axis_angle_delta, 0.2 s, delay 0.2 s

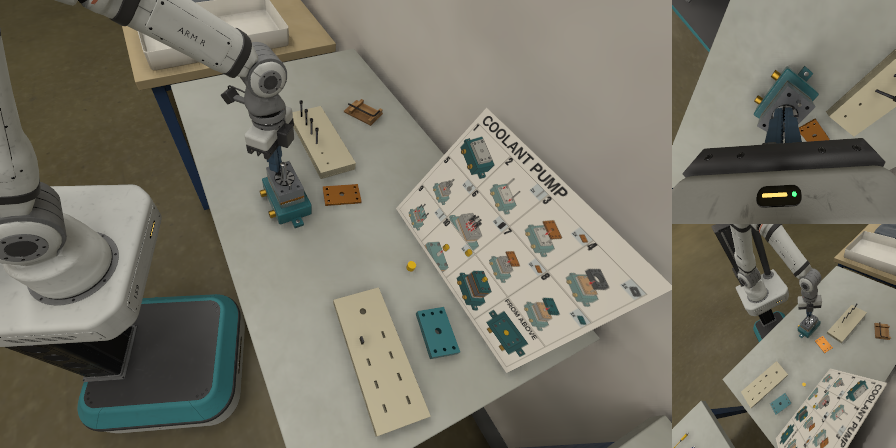R 467 186 122, 2 -1 -100, 46 89 0, 3. Base. Camera 526 -362 693, 9 56 -83, 100 -8 5

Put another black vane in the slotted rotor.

position: 0.0 0.2 -0.6; rotation: -0.49 -0.87 0.00 6.0; gripper: 0.0
base: 0.0 0.0 0.0
